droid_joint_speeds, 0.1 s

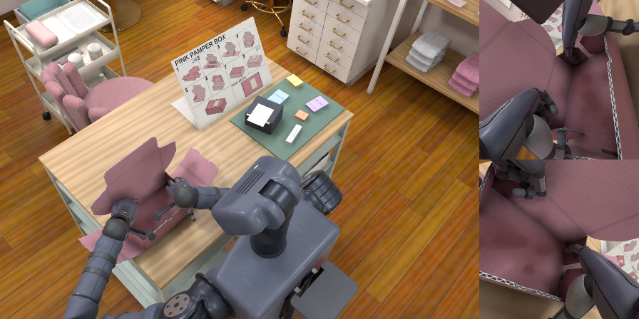R joints 26 12 -48 107 -7 -106 50, 478 -91 873, -11 -20 -97, 98 -21 -6, 96, tips 15 -33 109, 21 126 110, 7 126 112, -14 127 108, -29 121 88. L joints 51 40 -73 102 41 -42 8, 556 76 890, 28 0 -96, -56 81 -16, 21, tips 16 -21 107, 17 -70 107, 7 -44 70, -10 -41 62, -22 -40 57. Torso joints 752. Base. Camera -181 371 2233, 39 -44 -81, -72 -69 3

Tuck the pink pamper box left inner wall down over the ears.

[0.00, 0.00, 0.00, -0.01, 0.01, 0.01, 0.00, 0.00, 0.000, 0.000, 0.000, 0.000, 0.000, 0.000, -0.011, 0.000, -0.001, 0.000, 0.000, 0.000, 0.000, 0.000, 0.000, 0.39, 0.23, -0.06, 0.14, 0.85, -0.09, -0.51, 0.75, 0.000, 0.000, 0.000, 0.000, 0.000, 0.000, 0.000, 0.000, 0.000, 0.000, 0.000, 0.000, 0.000, 0.000, 0.000, 0.000, 0.000, 0.000, 0.00]
